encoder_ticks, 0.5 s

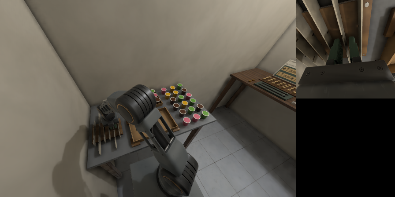R joints -34 33 102 0 45 32, 445 261 38, 0 0 -100, 3 -100 0, 18. Torso joints 430. Camera 18 141 662, 68 -22 -70, -31 -95 0
1660,2421,3208,2050,2561,2413,18,430

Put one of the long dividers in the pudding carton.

1660,2420,3208,2050,2561,2413,11,430
